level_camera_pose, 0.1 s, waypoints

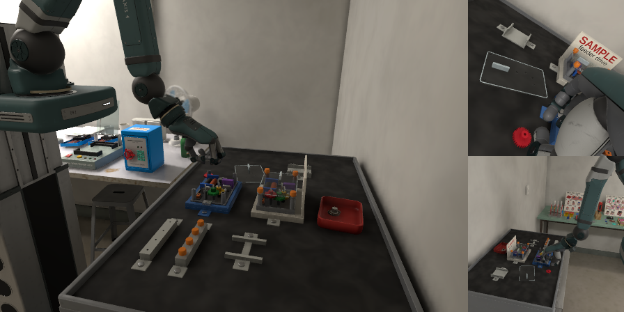R -66 280 714, 13 98 13, 91 -6 -42, 4, tips 18 33 106, 18 61 108, 7 43 73. Base. Camera 315, 0 33 94, 100 -1 0
R483570429513598513591494458004t500500500i500500500m500500500 B500500500

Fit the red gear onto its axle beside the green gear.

R483572430513598513591494459005t500500499i499501500m500501499
